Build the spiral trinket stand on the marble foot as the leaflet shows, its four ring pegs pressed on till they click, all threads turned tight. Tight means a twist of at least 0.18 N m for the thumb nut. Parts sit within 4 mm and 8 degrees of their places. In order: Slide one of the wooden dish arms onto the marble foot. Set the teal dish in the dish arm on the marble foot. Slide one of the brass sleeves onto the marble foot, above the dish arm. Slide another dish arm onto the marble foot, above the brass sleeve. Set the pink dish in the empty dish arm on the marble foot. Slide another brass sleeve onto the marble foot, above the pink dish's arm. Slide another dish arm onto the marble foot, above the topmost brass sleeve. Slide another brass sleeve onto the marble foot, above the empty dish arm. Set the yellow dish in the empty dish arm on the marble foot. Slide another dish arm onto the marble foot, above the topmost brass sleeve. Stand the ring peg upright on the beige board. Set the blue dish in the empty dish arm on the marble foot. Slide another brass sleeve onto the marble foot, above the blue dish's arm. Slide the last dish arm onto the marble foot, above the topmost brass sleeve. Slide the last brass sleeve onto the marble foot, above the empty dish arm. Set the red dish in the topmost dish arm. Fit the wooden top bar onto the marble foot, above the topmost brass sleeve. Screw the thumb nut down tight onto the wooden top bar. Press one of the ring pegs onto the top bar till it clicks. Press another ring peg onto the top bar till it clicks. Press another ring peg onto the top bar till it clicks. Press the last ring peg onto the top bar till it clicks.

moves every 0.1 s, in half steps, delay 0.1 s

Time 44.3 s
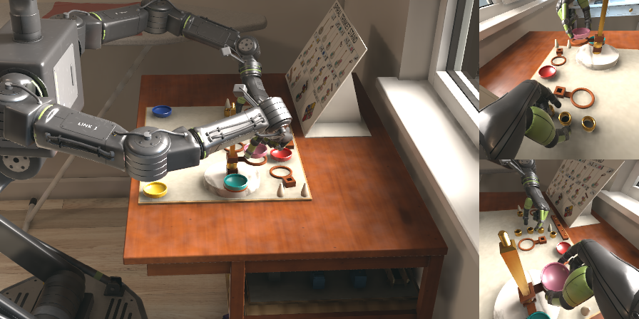C530 R516718645460588528556499583035t515513624i515579625m506545563r490543556l478542551e458682573 L508735706464588470434499576023t515479624i515426625m506456574r490460566l479461560e443677766

R498516498t500513499 L494514494
R498510498 Lt500496500i500504500
R498504498t501513499 L498500498t500497500i500504500
Rt501510499i501491499 Lt500497500i500504500
Rt500503500i500497500 Lt500497500i500504500
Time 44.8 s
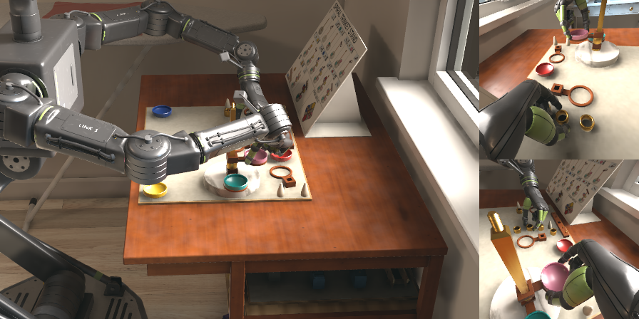C530 R516721645461588528556499583035t515512624i515580626m506545563r490543556l478542551e458683573 L508737705464588470434499576015t515474624i515432625m506456574r490460566l479461560e443678766

R496496498t500499500i500501500 Lt500497500i500504500
R496486498t500497500i500503500 Lt500497500i500504500
R498474496500502500500t500495500i500505500 L498492496t500501500i500504500
R502462484500508500500t500492500i500509500m500499505r500498504l501498502 L498464488t500497499i500503499
R503460466500516500500t500495500i500506500m500498507r500499503l500499503 L495434474t501493498i501507498m500500497r500500498l500499498
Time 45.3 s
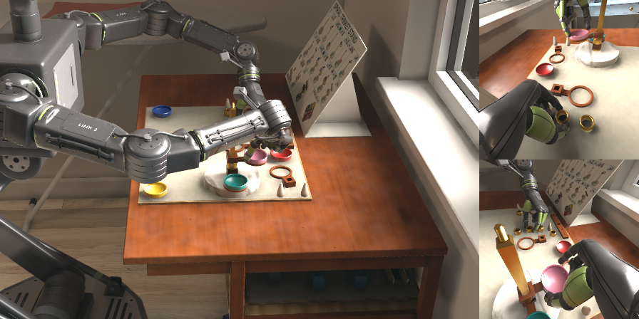C530 R516716644461588528558499581043t514507624i515586626m506545563r490543556l478541551e458682571 L508735704464588470435499576013t515474624i515435626m506456574r490460566l479461560e443677766

R508474432500534500500m500499508r500498507l501498506e472486429 L492412444t501487497i501509497r500500497l501500497e508460492
R513494400500552500500t501507500i501496500m500500508r500499508l501499507e455492403 L489406416t501489497m500500497e519454481
R518506379500558500500t501512500i501490500m500500505e445494402 L489404400t500489497i501510497m500500497r500500497l501499497
R518508375500556500500t500512500i500490500e445494416 L489406398m500500497r500500497l501500497
R520506377500546500500t500510500i500490500e450494434 L489406402t500490498m500500497
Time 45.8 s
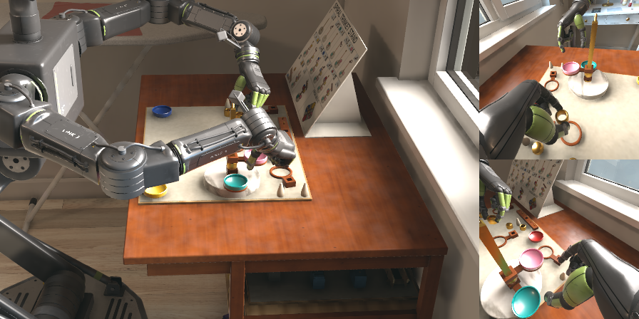C530 R521715619476588542587500549033t515514624i515581626m506544574r490540566l479539560e446679549 L506711683464589470434499576011t515471624i515436625m506456570r490460562l479460555e448665762

R518506383500534500500t500501500i500499500 L489406402t501490498m500500497r500500497l500500498
R515504407500522500500t501505499i501494499m500500498r500500498l500500498 L489406402
R510502436500514500500t500502500i500496500m500500501r500499500l500499500 L489406402m500500497r500499497l500500498
R505502466t500501500i500495500m499500500l500500499 L489408402e530448437
Rt500505500i500492499m500500499r500500499l500500499 L487416404m500500497r500499498l500499498e526446433
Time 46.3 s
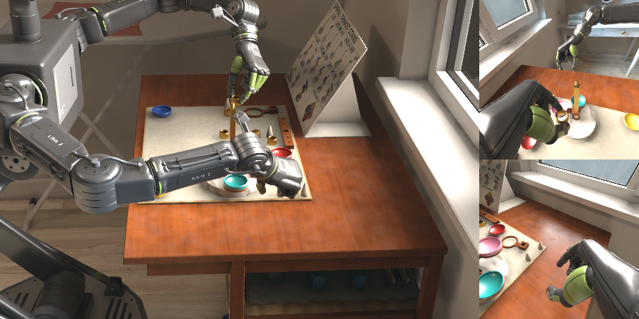C530 R526716597485587546595500531024t515520624i515574626m506543574r490540566l479539559e439679541 L504686657464588470434499575011t515472624i515436625m506456566r490459558l479461553e457652747

Rt500501500i499500500m500500501r500501500l500500501 L489446418e520462441
Rm500500501l500500501 L492478438
Rr500500501 L495496466m500499499r500499499l500499499
Rt500499500i500501500
L498498502
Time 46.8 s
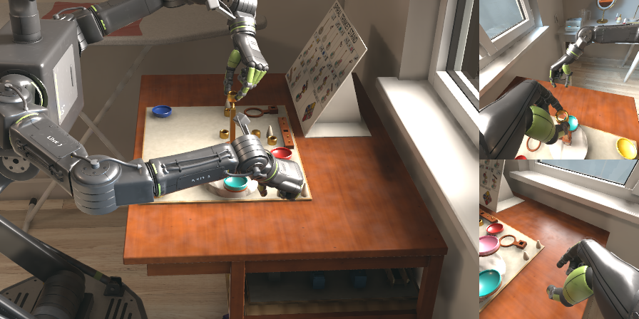C530 R526716597485587546595500531022t515521624i515573626m506543574r490540566l478539560e439679541 L502680643464588470434499575011t515472624i515436625m506455563r490458556l478459551e460647737

Lr499499499
hold
hold
L498500504
L498500506
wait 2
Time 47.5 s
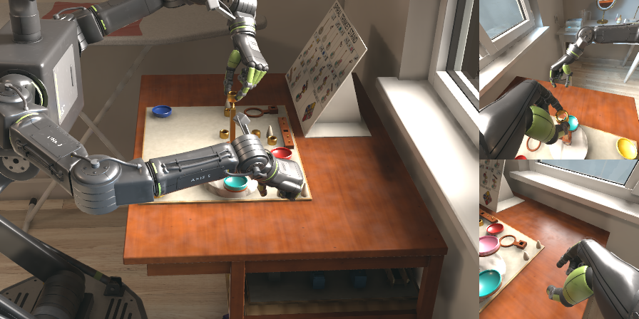C530 R526716597485587546595500531023t515521624i515573626m506543574r490540566l478539560e439679541 L502680643464588470434499575011t515472624i515436625m506455563r490458556l478459551e460647738

hold
L498510500
L498524500500500502500
L498532502
L498534502
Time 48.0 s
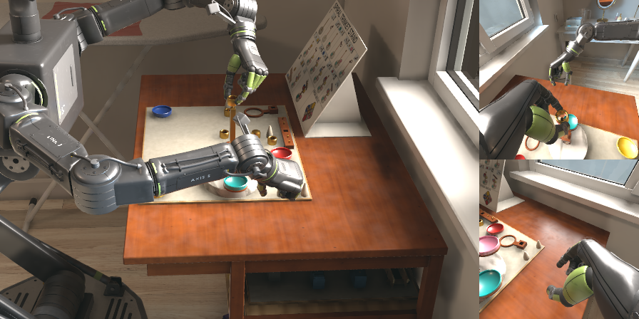C530 R526716597485587546595500531023t515521624i515573626m506543574r490540566l478539560e439679541 L502684643464588470434499575011t515472624i515436625m506455563r490458556l478459551e461649738

L498540502
L498548502e504518502
L498566502e506526502
L498584502e508536502
L498594502
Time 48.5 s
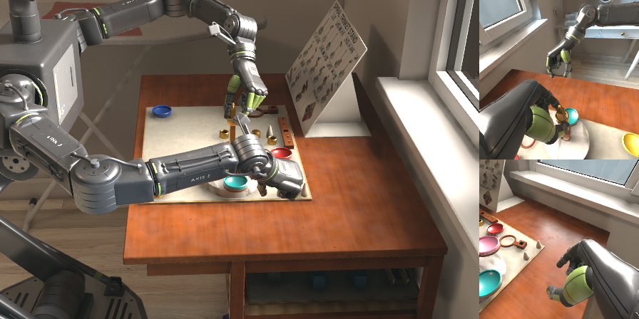C530 R526716597485587546595500531023t515521624i515573626m506543574r490540566l478539560e439679541 L502701643463588470434498576011t515472624i515436625m506455563r490458556l478459551e462656739

L498588502t500489497r500499500
L498568500
R500498508 L498546500
R509504536 L498524500
R520512569 L498508502t500492498i501507498
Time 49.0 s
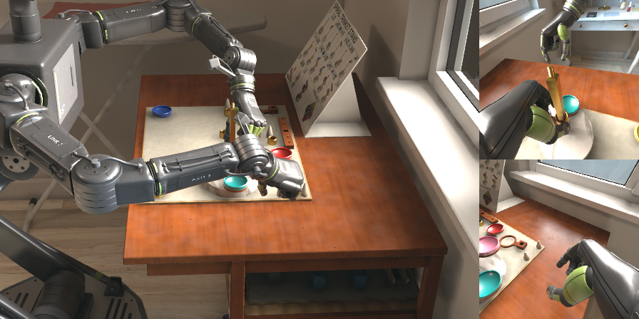C530 R527717600485587546595500531023t515521624i515573626m506543574r490540566l478539560e440679542 L502717643463588470434499576011t515471624i515436625m506455563r490457556l478459551e463665739

R531520603 Lt500497499i500503499
R536526623e556504576 L500494506t500501500i500499500
R538532629e559506590 L509476518500498500500t500503500i500497500
R536536619e551512594 L515458536500496500500t500505500i500495500e489480518
R525542589 L510468568500492500500t500506500i500494500m500502503r500502503l500501504e475486545
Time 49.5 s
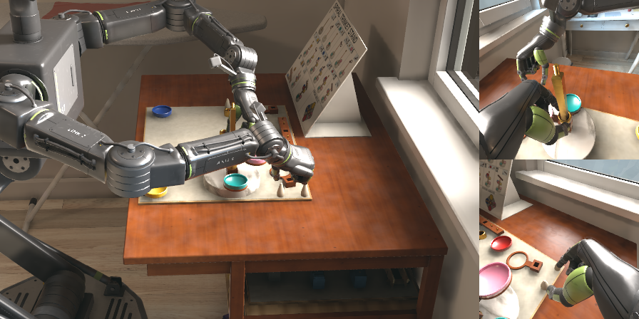C530 R536725631484587546595501532023t515521624i515573626m506543574r490540566l478539560e454682563 L504713647464588470433498575016t515474624i515432625m506455563r490457556l478459551e462663741

R514540554500502498500 L501492596500486500500m500500506r500501503l500501503e458498571
R505526524 L494512614500484500500m500500506r500502507l501502506e445506584
L490516620500482498500m500500506r500500504l501500503
L490520622500480498500m500501505r500501503l500500503
L490522622500480500500m500500502r500500502l500500502
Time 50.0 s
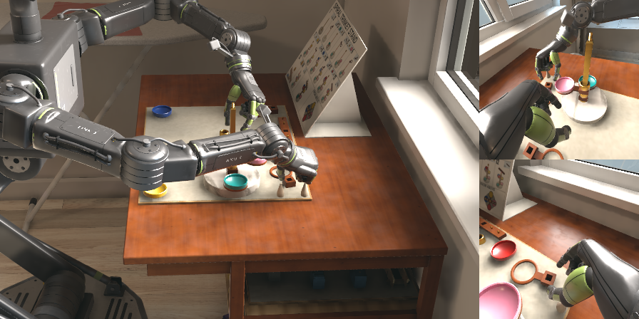C530 R538731638485588546595500531023t515521624i515573626m506543574r490540566l478539560e457685569 L504716676470588464423500563022t515479624i515428625m506456571r490459562l478460556e447664763

L490524622500482502500m500500502r500500502e430516560
L490522620502482500500t500501500i500499500m500500502r500500502
L490520620502482500500r500500502l501500501
L490522620500482500500l501500501
L492522620500480500500r500501501
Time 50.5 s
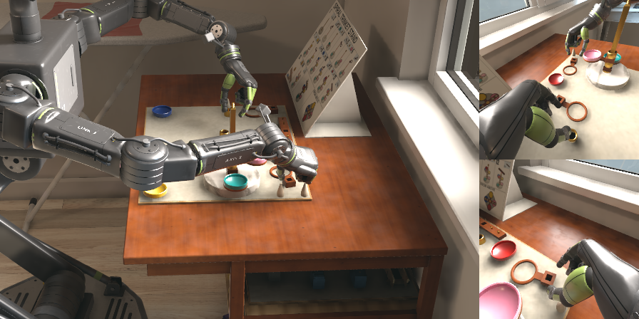C530 R538731638485588546595500531023t515521624i515573626m506543574r490540566l478539560e457685569 L501723713477588459412499547023t515479624i515426625m506456574r490459565l479460559e426669777

L492522620500480500500r500501501
L492520618502482500500
L491522610502484500500
L492526580500488500500
L493530546500492500500
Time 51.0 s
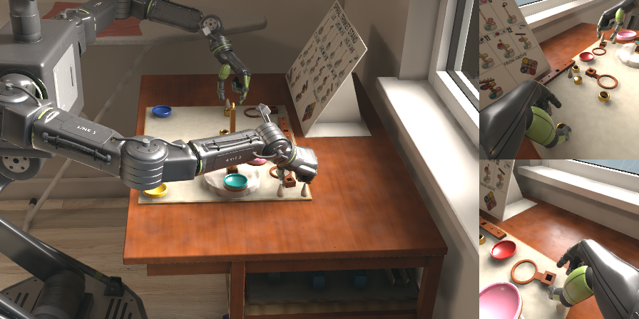C530 R538731638485588546595500531023t515521624i515573626m506543574r490540566l478539560e457685569 L499729739483588456406499534023t515479624i515426625m506456574r490460566l479460559e413672783

L497520518
hold
hold
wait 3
L500496496
hold
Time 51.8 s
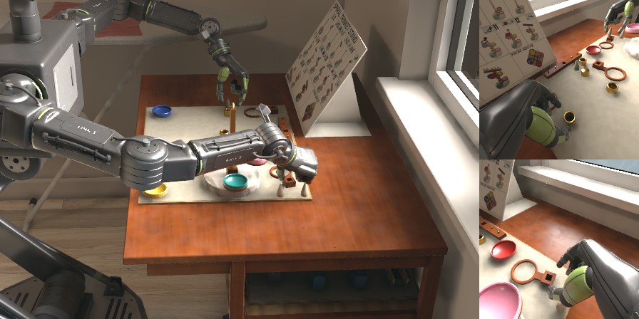C530 R538731638485588546595500531023t515521624i515573626m506543574r490540566l478539560e457685569 L499732741484588456406499533023t515479624i515426625m506456574r490460566l479460559e413673783

L498496496
Le502494502
hold
R498500500
R496508508
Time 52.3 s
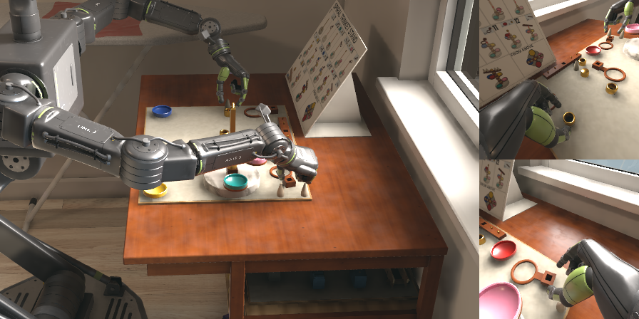C530 R538731638485588546595500531023t515521624i515573626m506543574r490540566l478539560e457685570 L499732741484588456406499533023t515479624i515426625m506456574r490460566l479460559e413672783

R493514516
R492520514
R494522508t500505500i500494500
R496516502
R498506500i500494500
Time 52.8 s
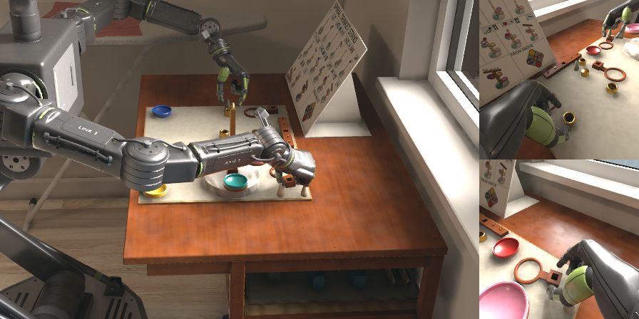C530 R537736641485588546595500531019t515523624i515571626m506543574r490540566l478539560e457687571 L499732741484588456406499533023t515479624i515426625m506456574r490460566l479460559e413672783

Rt500504500i500494500
Rt500503500i500494500l501500500
Rt500504500i500494500
Rt500502500i500496499
Rt500508498i501491497m500500498r500500498l500500498
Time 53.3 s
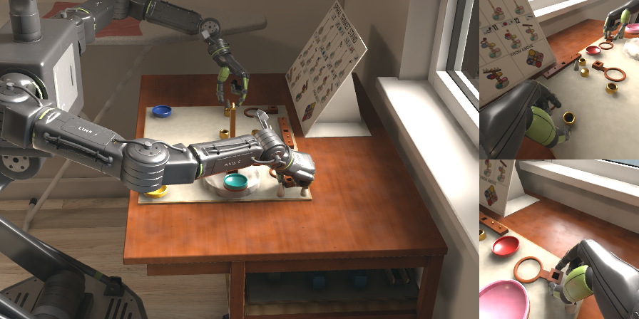C530 R537736641485588546595500531012t515526625i515565626m506543574r490540566l479539560e457687571 L499732741484588456406499533023t515479624i515426625m506456574r490460566l479460559e413672783

R498494498t501514496i502486495m500500497r500500497l501500497
R496470498t501516495i502485495
R492438498500502500500t501517495i502485495m500500497r500500497l501501497
R484406498500504500500m500500497r500500497
R476386499500508500500m500500497l500500498e497432468
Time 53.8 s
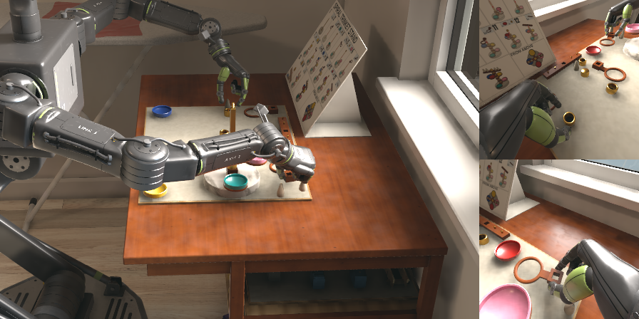C530 R536728641485588546595501530011t515528624i515563625m506544571r490540563l479539556e457681568 L499732741484588456406499533023t515479624i515426625m506456574r490460566l479460559e413672783

R472378499500508500500m500500497r500500497l500500498e493424468
R468378499500508500500 Le502498500
R464380499500510500500m500500497r500501497l501501498
R460382499502510500500
R444394500500510502500m500500497r500501498l500501498
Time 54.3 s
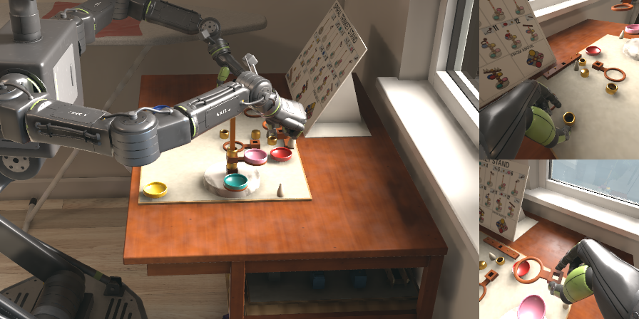C530 R529696641490588547598500522011t515528624i515563625m506544567r490540559l478540553e453662560 L499732741484588456406499533023t515479624i515426625m506456574r490460566l479460559e413672783

R428404500500510502500
R408432501500508500500m500501497r500501498l500501498
R396460501500508500500
R410484501
R436500500e479488477
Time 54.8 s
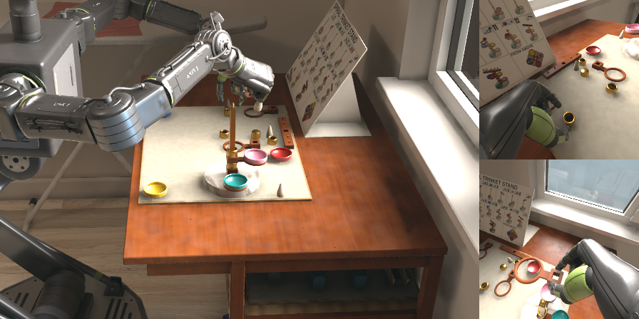C530 R507678642494588547599500513011t515528624i515563625m506545563r490542557l478541551e445652550 L499732741484588456406499533023t515479624i515426625m506456574r490460566l479460559e413672783

R468506499r500502499
hold
hold
hold
hold
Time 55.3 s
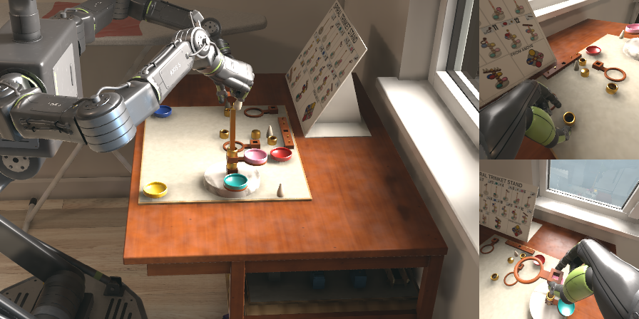C530 R501679642493588547599501513011t515528624i515563625m506545563r490543556l478541551e444651549 L499732741484588456406499533023t515479624i515426625m506456574r490460566l479460559e413672783

R498510500502500500500 L496506490
R498522500502500502500 L493514482
R498530498502500502500 L493522482
R500530498 L494522486t500496500i500504500
R498532498 L496514492
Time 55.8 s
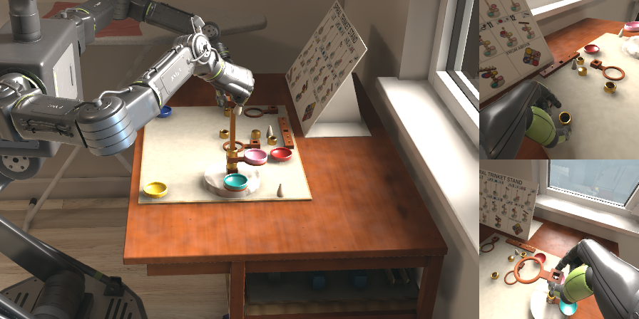C530 R501684642492587548599502513011t515528624i515563625m506545563r490543556l478541551e444655548 L498736738484588456406499533023t515479624i515426625m506456574r490460566l479460559e413672782

R498536498 L498504496i500504500
R498556498 L498500498t500497500i500504500
R498574498e502534494 Li500504500
R498584498e502534496 Lt500497500i500504500
R498580498 Lt500497500i500504500
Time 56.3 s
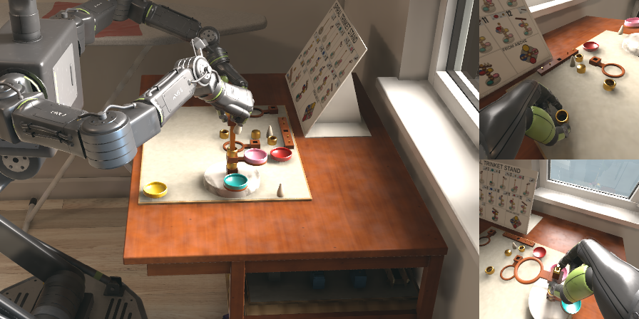C530 R501699642492587548599502513011t515528624i515563625m506545563r490543556l478541551e445662547 L498737738484588456406499533015t515474624i515433625m506456574r490460566l479460559e414673782

R496560498 Li500504500
R498538498 L498492498t500497500i500504500
R498520498 L498468488t500498500i500503499
R498510498t502512497i502488497 L499440470t501492498i501508497m500500498r500499498l500500499
R498500498t501504499i501496499 L500426434t501486496i502513495m500500497r500500497l500500497
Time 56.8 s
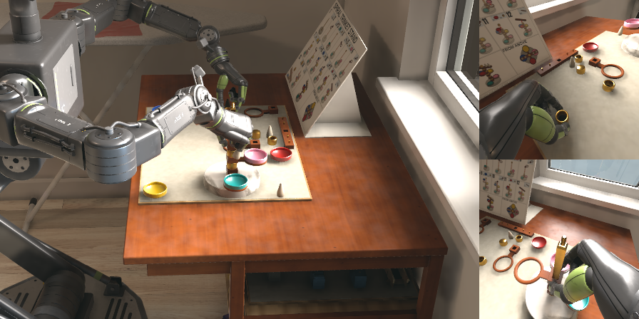C530 R501712642492587548599501513011t515528624i515563625m506545563r490543556l478541551e445668547 L498733736484588456406499533012t515473624i515436625m506456574r490460566l479460559e413672783

R498492496t500499500i500501500l500500501 L501426402t501485496i502514496e520484493
R500468488500498500500t500497500i500503500l500500501e498494500 L503428388t501485496m500500497r500500497e534478489
R499444476498492498500t500495500i500504500l501500500e488470488 L502430386m500500497r500500497l501499498e543476483
R493444460490476498500t500492500i500508499m500499505r500497503l501500502e479464481 L500432384500498500500m500500497l501499498e549474480
R485454454484458495500t500495500m500498507r500498504l502497504e479474481 L500430384m500500497r500500497l501499498e561470470
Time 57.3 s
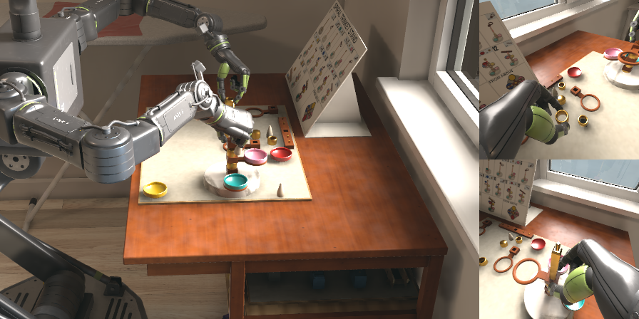C530 R501705639491588546598501518017t515524624i515568626m506545563r490543556l477541552e442663544 L499715710484589456406500533010t515472624i515437625m507456569r490460561l479460555e422666779

R469470455480442491500t500498500i500504500m500499509r500498508l501498505 L502430386m500500497l500500498e563462466
R449484462476432489500m500500506r500499507l502497506 L502430386
R433496472476428485500m500501504r500499506l502499506 L502430386m500500497r500499497l500500498
R421508482479428481500m500500502r500500506l502500505 L501430388
R420524492481426479500m500500502r500500502l500501501 L501430388
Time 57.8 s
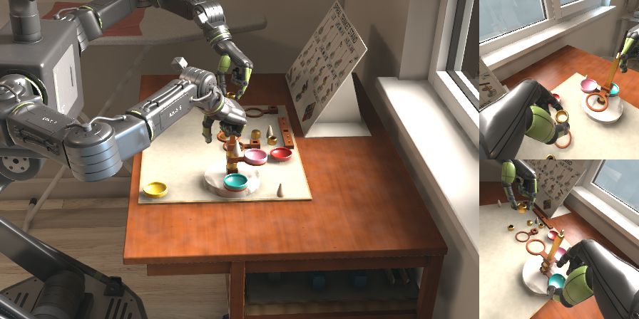C530 R489700628482596519574500568023t515521624i515573625m506544573r490540566l479538560e437663539 L501697679485589456405500532010t515472624i515437625m507456565r490459558l479459552e440655767

R422536498483426477500t500494500i500506500 L501432388m500499498r500499499l500499499e562444424
R426546502487428474500t500484500i500516500r500500498 L503434388e555442418
R428552502491428472500r500500499 L503442392e549452416
R430556504495428472500t500489500l500500499 L499464410r499499499e538468429
R430558504499428472500 L500486434e526480445
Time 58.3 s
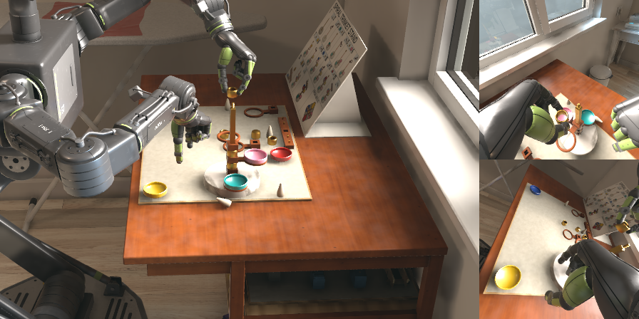C530 R470712627500600500515500599043t515507624i515588626m506543574r490540566l479539560e434670536 L502680650485588456405500532011t515472624i515437625m507455563r490458557l478458551e454642747

R432562504503428472500 L499496466
R438562506505432474500
R454558503505450480500e488532496
R470548503504468488500e492520496
R486528500
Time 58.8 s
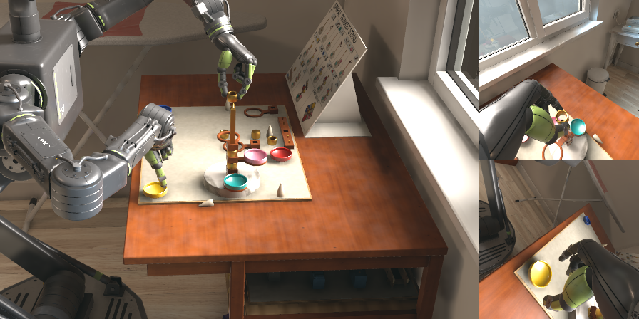C530 R456728628520597510460499592047t515504624i515589626m506543574r490540566l479539559e430679533 L502679643485588456405500532011t515472624i515437625m507455563r490458556l478458551e455641743

hold
R498498500500500500500
hold
R498498502
hold
L498498502
L498498504
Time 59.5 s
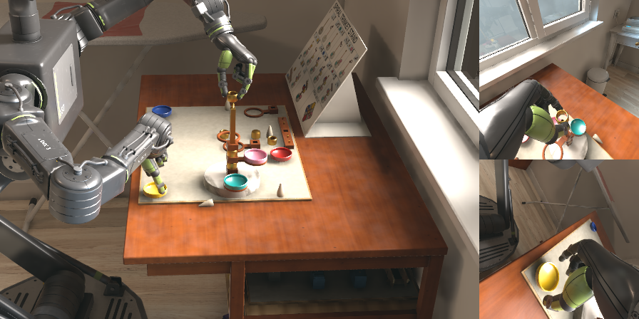C530 R455731628521597511457499590047t515504624i515589626m506543574r490540566l479539559e430680533 L502680643485588456405500532011t515472624i515437625m507455563r490458556l478458551e455641743

L498498504
hold
hold
R498518500 L500510500
R496534502t500506500i500495500 L502520498500500502500t502487496i502512496r500499500
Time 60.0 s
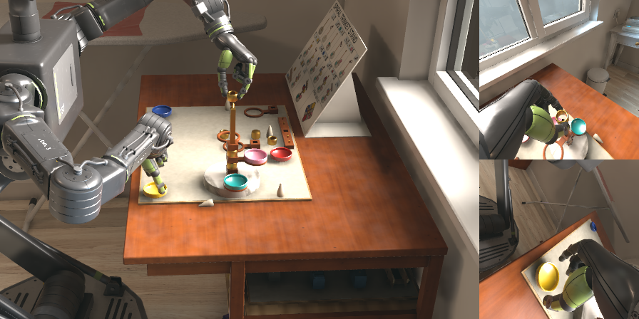C530 R454734628521597511457499590047t515504624i515589626m506543574r490540566l479539559e430680533 L502681644485588456405500532011t515472624i515437625m507455563r490458556l478458551e455642743

R496528502 L500528498t502488497i502511497
R498510500t500506500 L500528500
R498502500t500505500i500495500 L498528502t501489497i502510497
Rt500504500i500495500 L496532502
Rt500504500i500495500 L498546502
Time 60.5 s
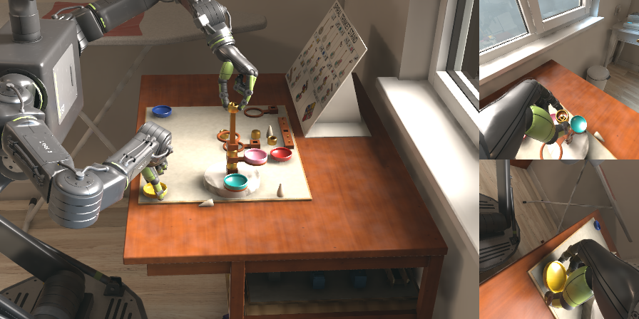C530 R454736628521597511457499590036t515512624i515582626m506543574r490540566l479539559e430683534 L502689643484588456405499532011t516471624i516436625m507455563r490457556l478458551e457645743

Rt501500500i500499500 L500560502t500490497i501510497
Rt500504500i500495500m500500499r500500499 L498572500e510528498
Rt501509499i501491499m500500497r500500497l501500497 L498574500e510528498
Rt501512499i501489499 L498556500e508524498
R500494502m500500497r500500497 L498536502
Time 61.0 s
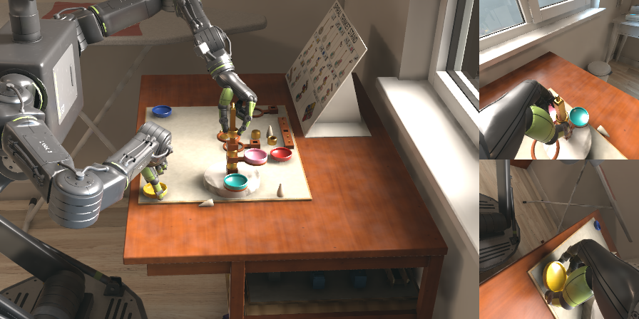C530 R454736628521597511457499590034t515513624i515580625m506543572r490540564l479539557e430683534 L502706643484588456405499532011t515472624i515436625m507455563r490457556l478458551e459653743

R506470506500506500500t500513499i500488499m500500497r500500497l501501497 L496518502
R516444513500514500500m500500497 L498506502t501492498i501507498
R541430531500532500500i501488499m500500497r500500497 Lt500498500i500502500
R565426546500550500500m500500497r500500497l500500498e547458537 L500496504t500501500i500499500
R582426555500560500500e558452550 L507478524504502500500t500504500i500497500
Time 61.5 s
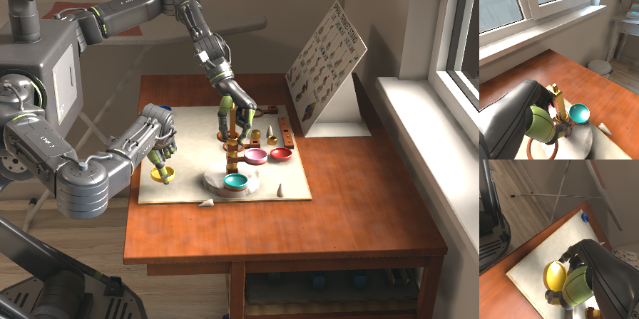C530 R463723634523597506478500598034t515513624i515580626m506544568r490540560l479540554e436676538 L502709643484588456405499532012t515472624i515435625m507455563r490457556l478458551e459654744

R586428561500560500500m500500497r500501497l500500498e562452558 L516466550508506498500t500505500i500495500
R588434563500554500500e560454568 L522476579518518491500t500506500i500493500m500501505r500502503l500501501e485492520
R590438563500548498500t501512499m500500497l500501499e556458574 L529500601528530487500m500501506r500503504l501502505e473506541
R592450563502538498500e550466578 L531516611533536481500m500500506r500501505l500501504
R588466559502528500500m500501498r499501499l500501499e542474577 L530526615537538477500m499500506r500500503l500501503
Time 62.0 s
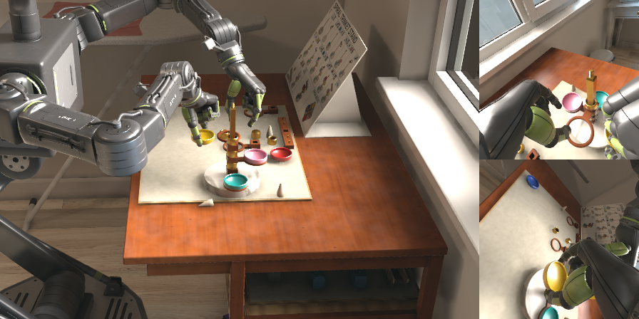C530 R487707650522597495524500597034t515513624i515580626m506544564r490541557l479540552e452665556 L509707666486596477413499549022t515479624i515428625m507456568r490460560l478460555e453653753

R569486544500518500500e532492563 L530528613537540473500m499500505r500500502l500500502
R543508525500510498500e519506539 L528532613535540473500m500501504r500500502
R518510509500504498500m500501500r500501499l500501499 L528530613533540469500m500500502r500500502l501500502
R504504502 L528530613531540467500r500500502
L526532615529540465500i500499500m500500501r500500502l500500502
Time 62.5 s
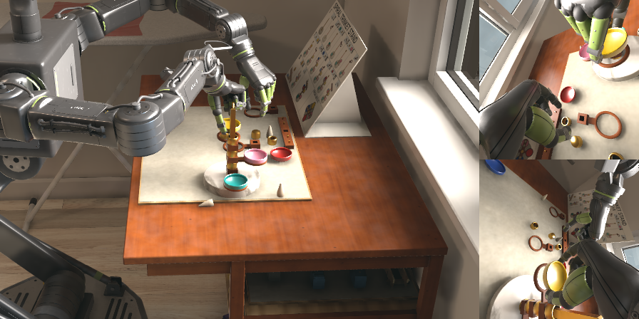C530 R498706657522597493533500594034t515513624i515580626m506545563r490542556l478542551e456663566 L518716698509599509436499577022t515479624i515427625m506456574r490459563l479460557e444659764

L526532617525542461500r500500502l500500502
L526534619523542459500r500500502e447536544
L526534617521540459500e447530538
L523532609517536461500e455542531
Re500502500 L521532603513534464500l501501500e459558523
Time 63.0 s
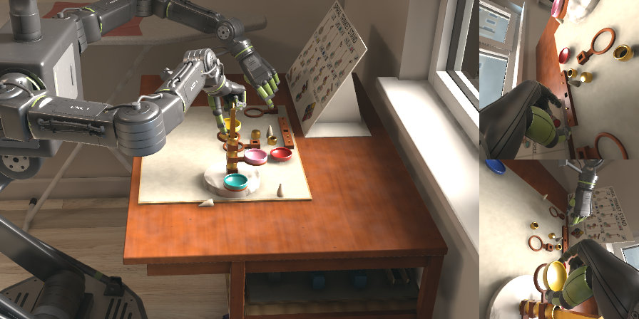C530 R498707657522597493533500595034t515513624i515580626m506545563r490542556l478542551e456664566 L526725730548586517467500595023t515479624i515426625m506457574r490459566l478460559e431669775

L517532584509528470500e470548515
L512536556505520478500e488532504
L507526526504510488500e496520500
L502508508
hold
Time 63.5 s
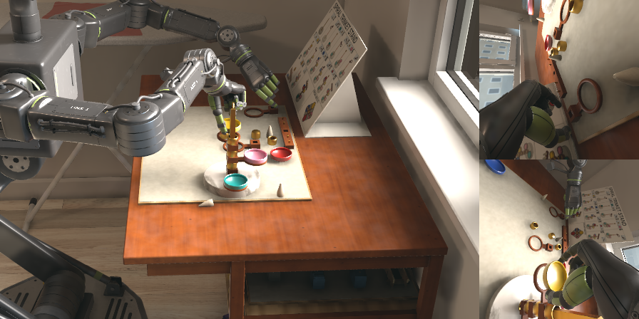C530 R498707657522597493533500595034t515513624i515580626m506545563r490542556l478542551e456664566 L530732744563577512482500598023t515479624i515426625m506457574r490459566l479461559e427677777

L498496496502502500500
hold
Rr500501500
R498504498t502516498i501484498 L498510496
R496512498i501483498 L498528494t500499500i500502500
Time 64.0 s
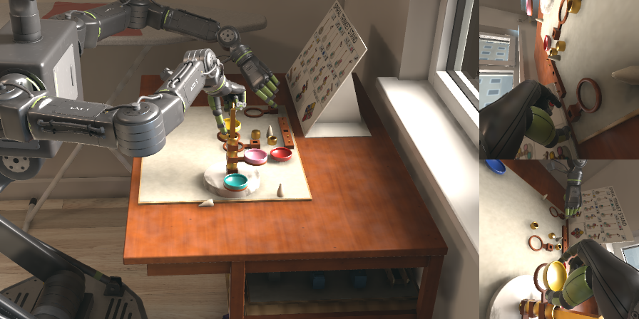C530 R498707657522597493533500595034t515513624i515580626m506545563r490543556l478542550e456664566 L530733743563577512482499598023t515479624i515426625m506457574r490459566l479461559e427677777

R496520498498500500500t501517498 L496530496t500496500i500505500
R498522498 L498514498
R498518498 Li500505500
R498512498 L498496498t500497501i500505500
R498506498 Li500505500
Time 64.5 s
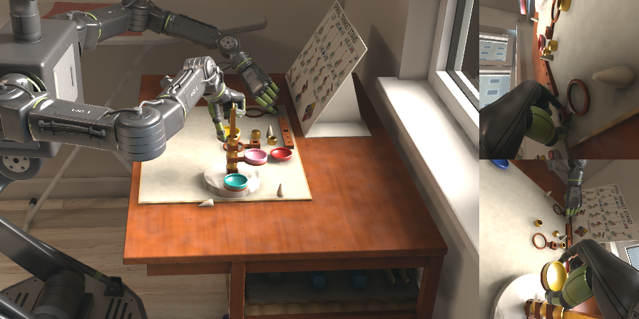C530 R498712657522597492533501595034t515513624i515580626m506545563r490543556l478542550e456667566 L530738743563577512483499598016t515475624i516432625m506457574r490459566l479461559e427679776

R498502498t501515498i501485498 Lt500497500i500505500
Rt500507499i500493499 Lt500495500i500505500
Rt500499500i500501500 Lt500497499i500502499
R498490498t500497500i500503500 L496478488t501492498i501507498m500500499r500500499l500499499
R498478498t500496500i500504500 L491452474t501486496i502513496m500500497r500500497l500500497
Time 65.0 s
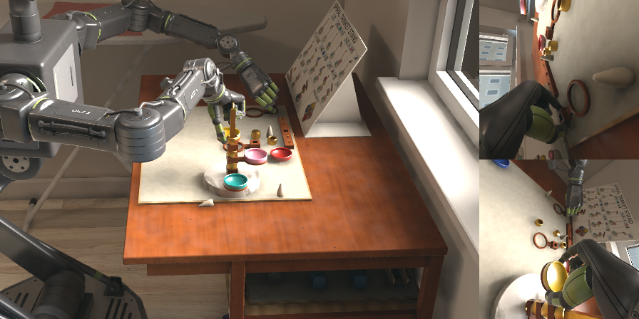C530 R498712657522597492533501595037t515512624i515582626m506545563r490543556l478542550e456667566 L530736742563577512482499598012t515473624i515435625m506457574r490459566l479461559e427678777

R488462498502500498500t500492500i500508500m500499504r500499502l500499501 L482434447t501484495i502516495l501500497
R470454497502498496500i500506500m500499506r500500504l501498505 L473430417m500500497r500500497l501500497
R451468480502492488500t500496500r500499504l500498504e481480463 L467432397t501484496m500500497r500500497l501499497
R441494454505486478500t500503500i500499500m500499508r500498508l501498508 L467436391500502500500m500500497
R440524426507480472500t500512500i500489500 L467438389m500500497r500500497l500500498e524474487
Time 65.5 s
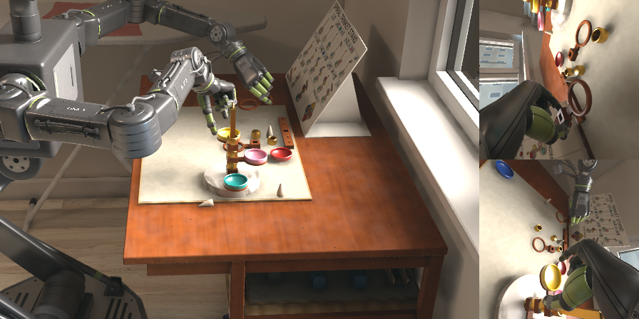C530 R488706651534594497525494597044t515506624i515588626m506543571r490541563l478539557e452663557 L523718718564576512483499599011t515472624i515436625m507456569r490459561l479460554e427672777

R443546408509474466500t500512500 L467438389m500500497r500499497l500500498e531472483
R459562403511470462500t500511500i500489500 L467438391e535472479
R479574405513470464500t500509500i500489500r500500501 L467440393m500500497r500499497l500499498
R498566422511474472500t500508500i500494500 L471448411
R506550446507480480500t500501500i500494500 L478460435498502500500m500500497r500499498
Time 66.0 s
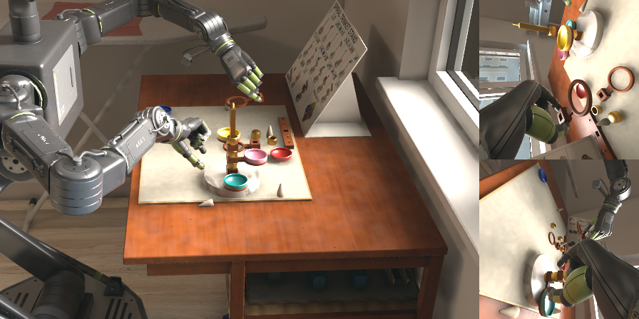C530 R483721630558580516499481598021t515521624i515572626m506543574r490540566l479539560e426677530 L516704693564576512483499599011t515472624i515436625m507456565r490459557l479460552e437665771

R511540464505484484500t500503500 L484470450
R509536468506484486500t501502499i501495499 L485474454m500499498r499499499l500499499
R509532466504488486500t500502500i500499500 L482470451
R511524470502492486500t500501500 L480468447
R507520480502492490500e484526494 L480466445
